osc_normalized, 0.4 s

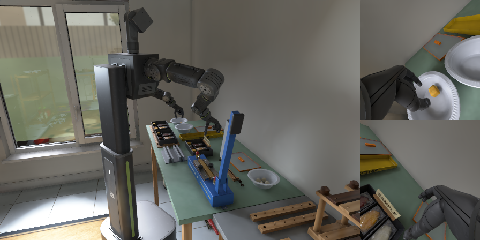R 346 -360 143, 0 0 -100, 94 -34 0, 75, tips 13 -4 105, 20 83 106, 6 83 105, -9 34 55, -18 33 50. L 569 148 75, 0 0 -100, -87 50 0, 20, tips 13 -17 105, 13 -62 105, 5 -36 62, -8 -34 55, -18 -33 50. Base. Camera -680 -1140 652, 66 68 -32, 71 -70 -2

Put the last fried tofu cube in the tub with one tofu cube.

[0.000, 0.000, 0.000, 0.000, 0.000, 0.000, -0.85, 0.000, 0.000, 0.000, 0.000, 0.000, 0.000, 0.000, 0.000, 0.000, 0.000, 0.000, 0.000, 0.000, 0.000, 0.000, 0.009, -0.019, -0.040, 0.002, 0.001, 0.013, 0.51, 0.000, 0.000, 0.000, 0.000, 0.000, 0.000, 0.000, 0.000, 0.000, 0.000, 0.000, 0.000, 0.000, 0.000, 0.000, 0.000, 0.000, 0.000]
